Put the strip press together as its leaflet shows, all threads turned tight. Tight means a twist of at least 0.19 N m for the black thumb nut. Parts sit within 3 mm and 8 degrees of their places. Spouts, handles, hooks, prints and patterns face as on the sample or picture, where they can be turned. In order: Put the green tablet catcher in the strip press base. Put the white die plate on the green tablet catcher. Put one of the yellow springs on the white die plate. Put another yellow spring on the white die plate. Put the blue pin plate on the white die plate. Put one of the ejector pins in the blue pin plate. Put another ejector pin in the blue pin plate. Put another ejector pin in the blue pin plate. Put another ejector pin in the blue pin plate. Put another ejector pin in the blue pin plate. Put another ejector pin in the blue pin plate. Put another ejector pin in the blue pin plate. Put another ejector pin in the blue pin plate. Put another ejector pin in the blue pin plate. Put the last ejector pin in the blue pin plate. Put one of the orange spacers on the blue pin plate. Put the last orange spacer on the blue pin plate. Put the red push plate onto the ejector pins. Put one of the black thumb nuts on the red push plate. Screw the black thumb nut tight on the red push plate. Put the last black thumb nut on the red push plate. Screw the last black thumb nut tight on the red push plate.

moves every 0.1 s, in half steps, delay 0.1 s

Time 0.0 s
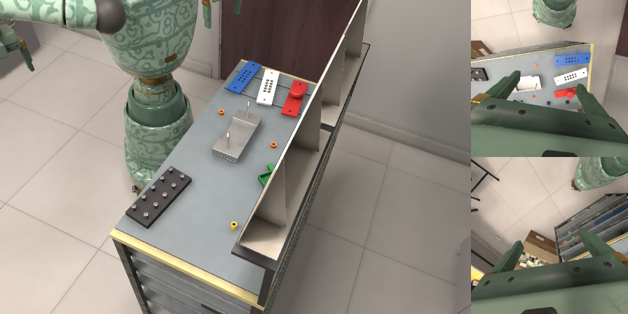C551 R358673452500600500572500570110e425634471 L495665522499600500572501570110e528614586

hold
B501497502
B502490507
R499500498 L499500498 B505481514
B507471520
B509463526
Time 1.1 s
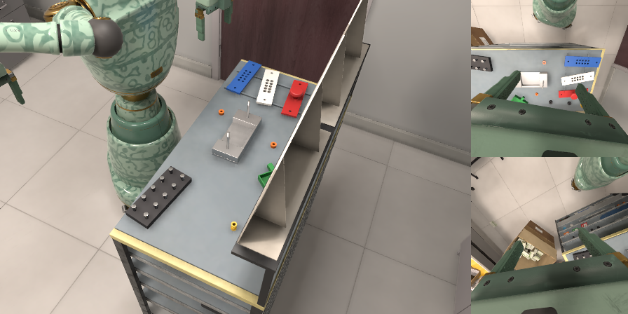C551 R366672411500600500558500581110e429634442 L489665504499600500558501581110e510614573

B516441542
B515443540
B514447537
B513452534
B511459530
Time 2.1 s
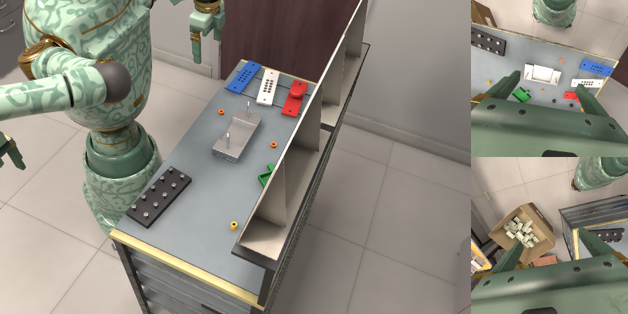C551 R385673365500600500541500591110e439634409 L486666481499600500541500591110e492614554

hold
hold
hold
hold
hold
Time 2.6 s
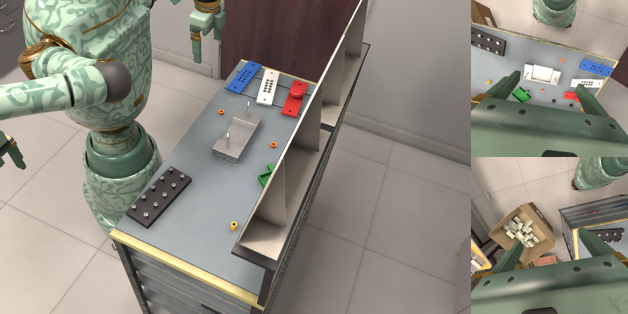C551 R385673366500600500541500591110e439634409 L486665482499600500541501591110e492614554

hold
R500506500 L500506500
R502520499e506530491 L502522499e506518498
R502536499e509550486 L502538499e510536497
R502544499501500502500e511556485 L503546500501500502500e515546497
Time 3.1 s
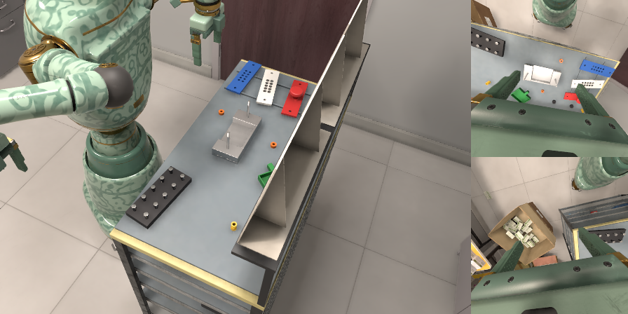C551 R385677366500600500541500591110e441640407 L486670482499600500541501591110e493618554

R500542500e509548486 L500542500e516544498
R495532504e505538486 L496530501e512538499
R495516504499500498500e501522492 L494512502499500498500e506522501
R497502502e500506497
Re499500498
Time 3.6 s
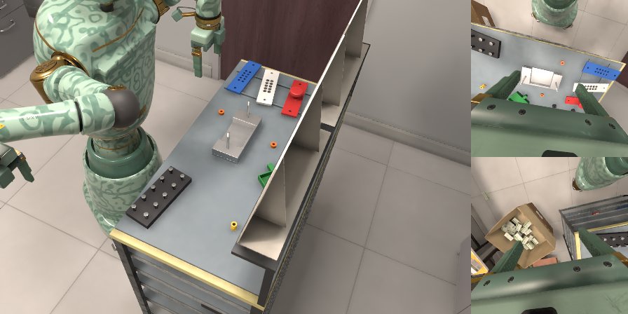C551 R385684366500600500541500591110e442648404 L486677482500600500541501591110e496625553

hold
hold
hold
R498500501
R491496504501502504500
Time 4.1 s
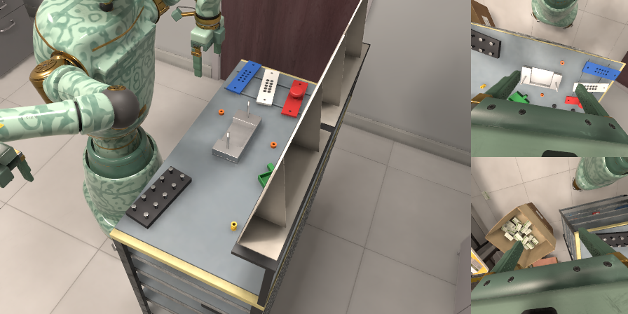C551 R385684366500600500541500591110e442649404 L486677482499600500541501591110e496625553

R481490508503504510500e501512494
R474482512503504515500e500520490
R466474517505506521500e498530484
R458464523507510530500e496536481
R457454529509514536500e498548480
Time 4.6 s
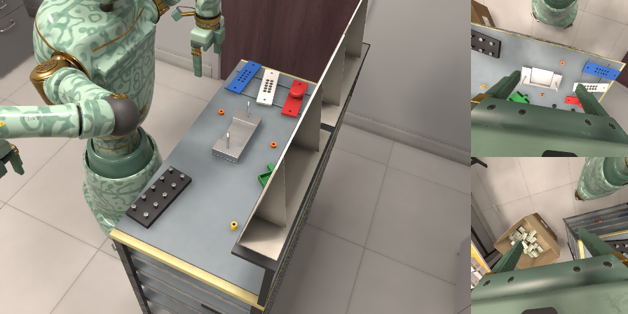C551 R377678369483598504546504589110e442655401 L486677482499600500541501591110e496626553

R459442535508516541500e492554476
R463432541508518546500e488560474
R475420548509522553500e487566475
R494412554508526559500e482572476
R517406557509528563500e477578475
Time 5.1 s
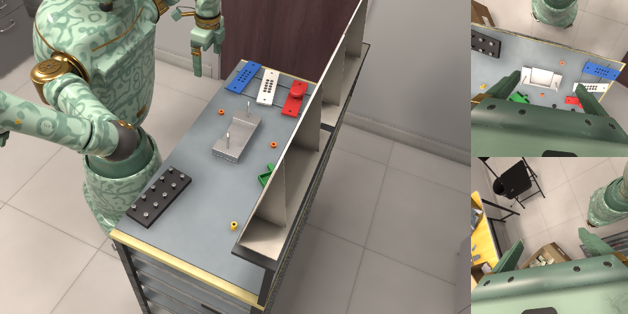C551 R370659381443581517556522580110e439671395 L486677482499600500541501591110e496626553

R543408560508530569500e471582477
R570416563503532572500e462586478
R597430566497536578500e453586480
R615454597475560588500e436584477
R618490646439588593500e420572471
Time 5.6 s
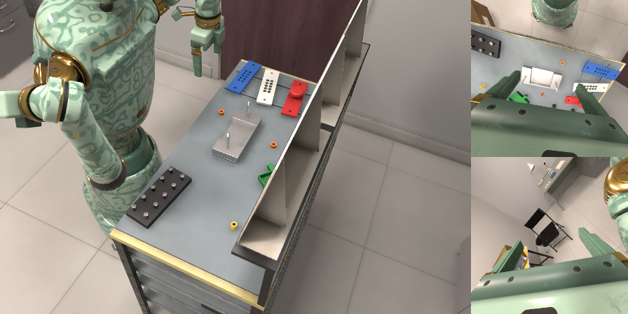C551 R390639400415529543551566556110e427693389 L486677482499600500541501591110e496626553

R616532678414602592500e413548469
R625564676420594563500e427512471 L497498502
R618570639454562504500e464472477
R603566601480528455500e489448481
R589564572489506434500e498442484
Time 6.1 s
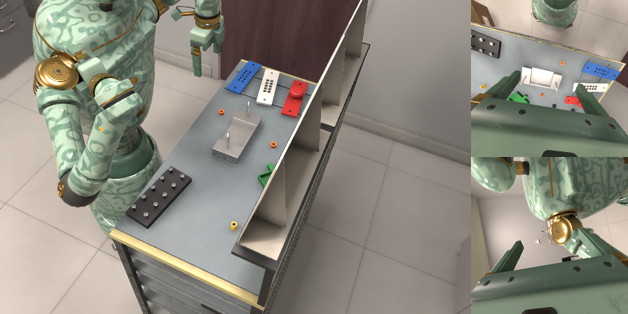C551 R421653440447537576539590484110e414694382 L486677482499600500541501591110e496626553

R581570550486496429500e498440487
R577576531481488430500e493442487
R572578514477480430500e490444490
R568578498475474434500e490448493
R562574483472470441500e485450493
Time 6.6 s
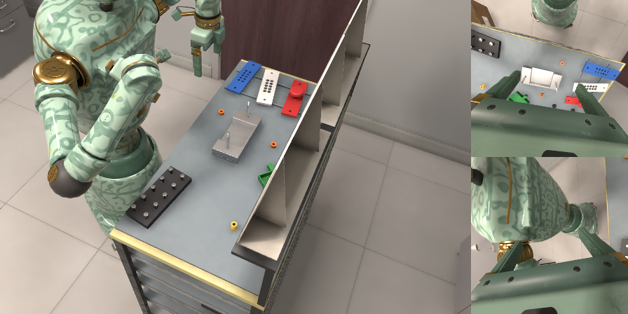C551 R441673447471574561586547483110e413679380 L486677482499600500541501591110e496625553

R555570470469466446500e486454495
R548562460466462453500e483460493
R542554452466460460500e481460494
R535546450468460466500e483464497
R529538447470462472500e483474497
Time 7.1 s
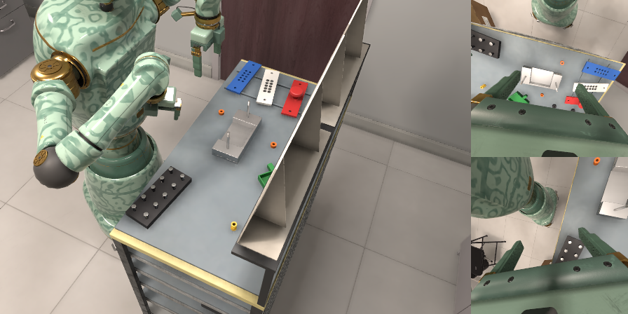C551 R454690436489595529599508509110e409669378 L486677482499600500541501591110e496626553

R522532449472466478500e484476499
R518526453474468484500
R514518458476472488500
R511514465481478491500
R507510473485482493500
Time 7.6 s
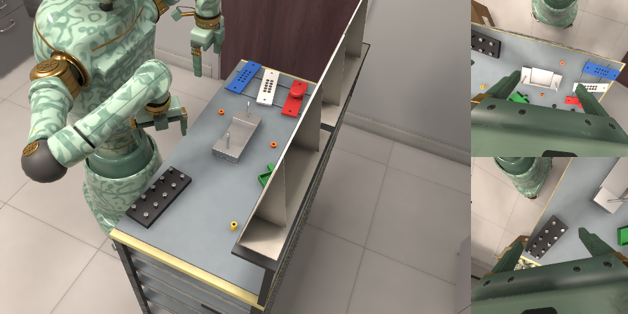C551 R459697424498600506593499536110e405664378 L486677482499600500541501591110e496625553

R505506479488486497500
R502504489492492499500
R501502494
hold
hold
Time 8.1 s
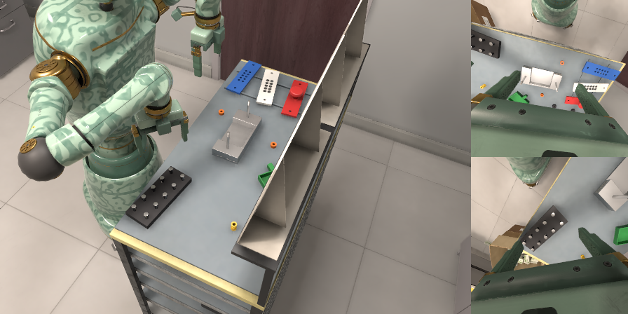C551 R460698421500600500590500543110e405663378 L486677482499600500541501591110e496625553

hold
hold
hold
R497498502
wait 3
R518500504499500498500 L511502512500508500500
R540502511495500496500 L525508524500516500500
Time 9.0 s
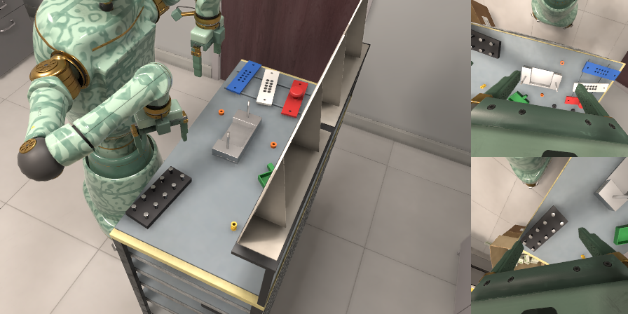C551 R460698421500600500591500542110e406663378 L486677482499600500541501591110e497626554

R567514518490500497500 L541524540500524500500
R588526523488500494460 L551540547500532500466
R596534524487500492460 L554550550500538500500
R596538524487498492460 L554556550500540500500
R595542522487498492464 L551558550502538499500
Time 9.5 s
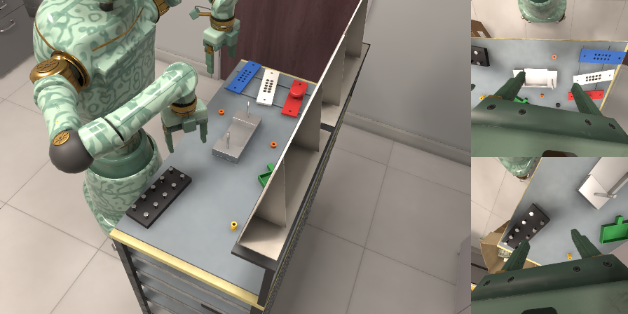C551 R481704426504599491591500542059e426663386 L498687493499600499565501576076e506639567

R595544522487500492500 L550558548502538499500
R595544522487500492500 L548558546500538500500
R595544522487500492500 L548558546500538500500
R597544521487500492500 L548558546502538499500
R596542520487500492500 L548558546502538499500
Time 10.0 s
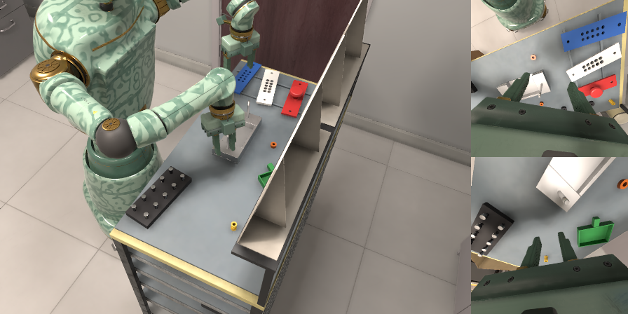C551 R507716432509597479591501542034e445667402 L512703506499600499588501548076e510656579

R596542520487498492500 L548560546500538500500
R593540519486498491500 L548558546500538500500
R581534516489500491500 L548558546500538500500
R567526511493500493500 L548556546500538500500e493560535
R547518508494498495500 L547554548502540499500
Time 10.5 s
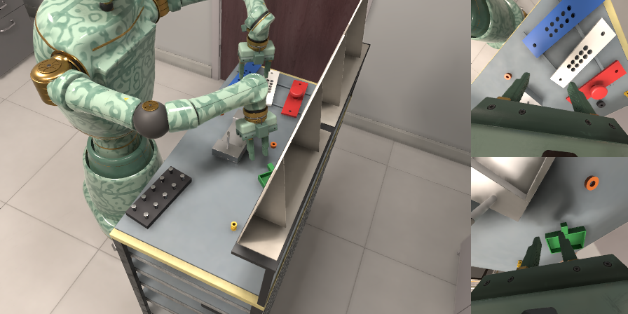C551 R530727437514594469591501542034e459673423 L526719518499600499599501513076e510673589

R531508505 L550554548502538499500
R514502502498500497500 L543544543500532500500
R504500499 L536534536500528500500
L527522527499520498500
L517512517499512498500
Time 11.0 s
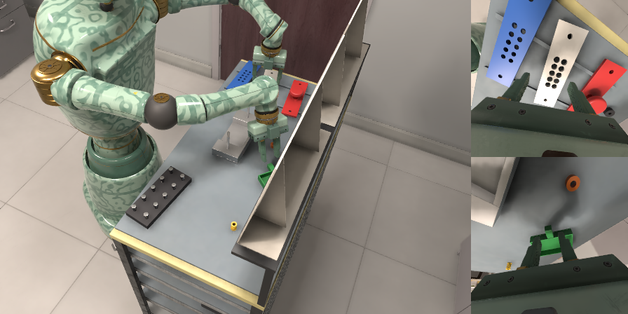C551 R536729438516593466590500543034e461674428 L538731529499600500598501483076e507682595

hold
L501498502
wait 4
L497498500
hold
hold
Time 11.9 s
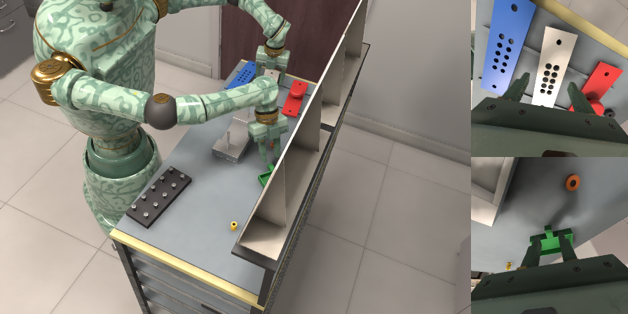C551 R536729438516593466590500543034e461674428 L539732531500600499598500479076e507682596

R500510497 L499498498
R501522492
R503528490
R505526489498502501500
R503524490
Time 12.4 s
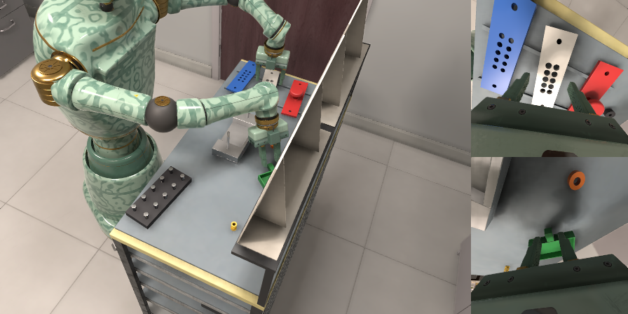C551 R537735436515593466591500542034e461677429 L539732531500600499598500479076e507682595

R503520493500500500500
R501514494
R499508496
R500504497
hold
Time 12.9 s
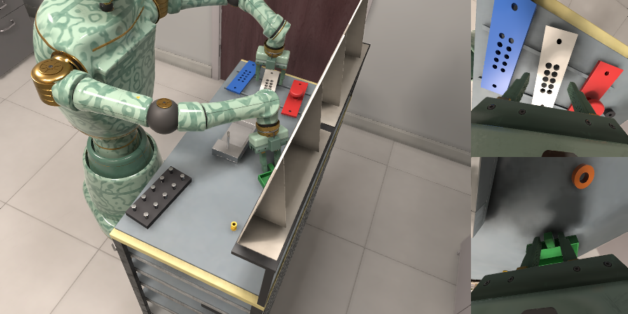C551 R538738435515593466591500542034e461680429 L539732531500600499598500479076e507682595

hold
R498498501500500500477
hold
hold
hold
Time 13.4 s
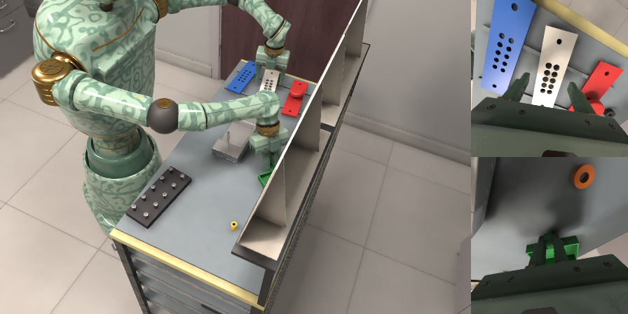C551 R538739435515593466591501542015e461680430 L539732531500600499598500479076e507682595

hold
R500498500500500500495
hold
R498498501
hold
R497496500
R494484505500496500500
R488472514500492500500
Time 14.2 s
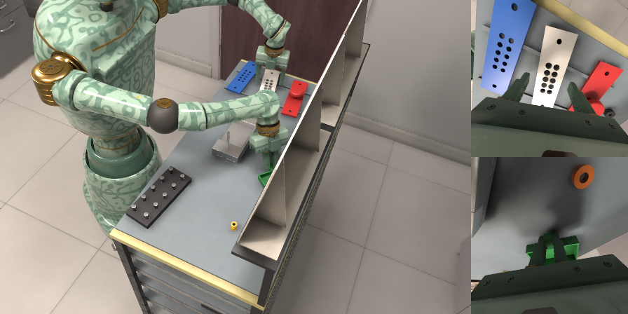C551 R538738435515593466591501542015e461679429 L539732531500600499598500479076e507682595

R473460534503484500500 L498498501
R457454556503476500500
R444458570502472503500
R439468576502470503500
R436476579501468502500
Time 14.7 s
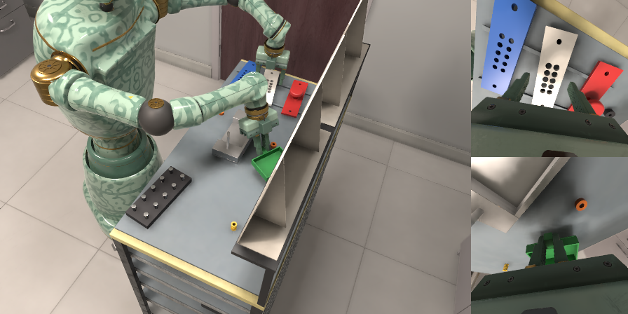C551 R528728448521593471580500559015e457671420 L539731531500600499598500479076e507682595

R430482578501468502500
R426488576501468502500
R425492574501468502500
R422498566500468500500e496502491
R419504559500470500500
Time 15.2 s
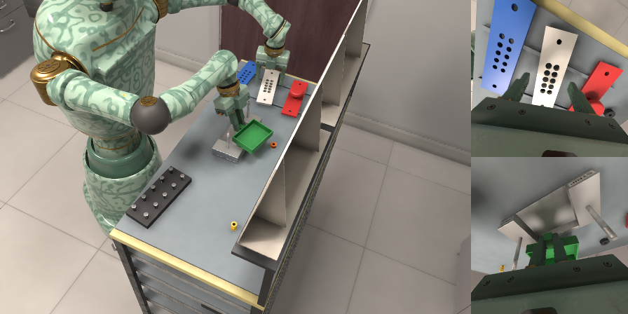C551 R509724468529593479559500581015e455667417 L539732531500600499598500479076e507682595

R424510542500474500500
R437510526499478498500
R454508511500486500500
R471506504500492500500
R486504501498496501500
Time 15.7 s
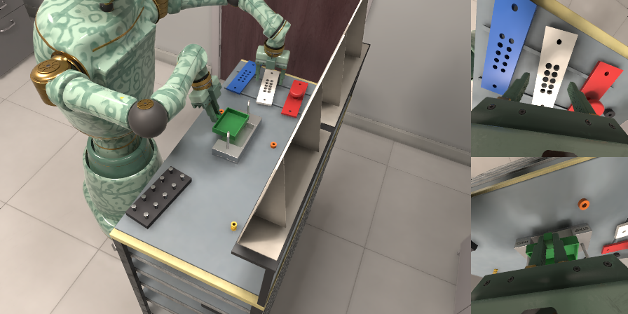C551 R492726475534593484542500591015e454668414 L539731531500600499598500479076e507682595

hold
hold
R500502503
R500506503
R501508502
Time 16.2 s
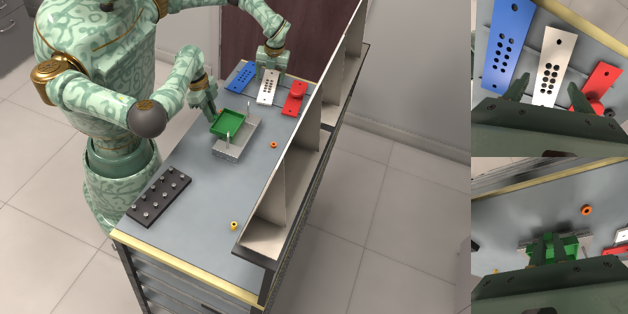C551 R491727475534593484541501591015e454668414 L539732531500600499598500479076e507682595

R500508500
R500508500
R500508500
R500508500
R498510501
